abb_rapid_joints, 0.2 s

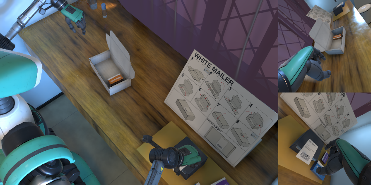R joints 53 93 -52 122 53 -56 35, 480 -405 138, 2 -25 -97, 100 5 1, 47, tips 15 4 124, 15 89 125, 6 44 75, -10 40 66, -22 39 60. L joints 34 54 2 78 92 -92 -64, 509 422 139, 6 -12 -99, -48 87 -13, 25, tips 15 -20 124, 15 -74 125, 6 -44 74, -10 -40 66, -22 -39 59. Torso joints 209. Base. Camera 120 -595 1185, 33 44 -84, 80 -60 0
T_ROB_R: MoveAbsJ [52.9,92.7,-52.2,122.1,53.4,-56.3,35.1], vmax, fine, tool0;
T_ROB_R: g_MoveTo 47.0;
T_ROB_R: Set_thumb [14.8,4.3,124.5];
T_ROB_R: Set_index [15.1,88.9,125.1];
T_ROB_R: Set_middle [6.4,43.6,74.6];
T_ROB_R: Set_ring [-9.6,40.1,65.8];
T_ROB_R: Set_little [-21.6,39.3,59.6];
T_ROB_L: MoveAbsJ [34.0,54.1,2.1,78.0,92.0,-92.0,-64.5], vmax, fine, tool0;
T_ROB_L: g_MoveTo 24.6;
T_ROB_L: Set_thumb [14.9,-19.5,124.2];
T_ROB_L: Set_index [15.1,-74.3,125.4];
T_ROB_L: Set_middle [6.3,-43.9,74.1];
T_ROB_L: Set_ring [-10.0,-40.2,65.8];
T_ROB_L: Set_little [-21.6,-39.2,59.5];
Set_torso [209.4];
Set_base [0.0,0.0,0.0];

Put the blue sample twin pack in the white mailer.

T_ROB_R: MoveAbsJ [52.1,95.9,-52.4,117.2,55.0,-54.8,36.1], vmax, fine, tool0;
T_ROB_R: g_MoveTo 46.9;
T_ROB_R: Set_thumb [14.8,4.0,124.4];
T_ROB_R: Set_index [15.2,89.1,125.1];
T_ROB_R: Set_middle [6.5,43.7,73.8];
T_ROB_R: Set_ring [-9.7,40.0,65.8];
T_ROB_R: Set_little [-21.0,39.5,58.7];
T_ROB_L: g_MoveTo 24.8;
T_ROB_L: Set_thumb [14.9,-19.7,124.4];
T_ROB_L: Set_index [15.3,-73.6,125.0];
T_ROB_L: Set_middle [6.2,-43.9,74.0];
T_ROB_L: Set_ring [-10.0,-39.7,65.5];
T_ROB_L: Set_little [-21.6,-39.2,59.7];
Set_base [0.0,0.1,0.0];
